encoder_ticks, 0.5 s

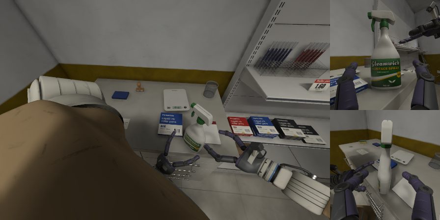R joints 36 12 -41 95 -60 -6 129, 345 94 171, -1 95 -32, 100 1 0, 80, tips 0 -47 146, 0 49 147. L joints -33 1 -30 85 36 59 97, 272 177 86, 93 -1 37, -1 -100 0, 126, tips 0 74 146, 0 -74 147. Torso joints 589. Camera 64 59 586, 42 51 -75, 77 -64 0
2457,2186,1576,3127,1364,1985,3510,80,0,-47,146,0,49,147,1675,2060,1701,3011,2452,2721,3149,126,0,74,146,0,-74,147,589

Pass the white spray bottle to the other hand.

2471,2068,1512,2974,1437,1958,3420,51,0,-37,146,0,28,147,1675,2060,1701,3011,2452,2722,3150,126,0,75,145,0,-75,146,589
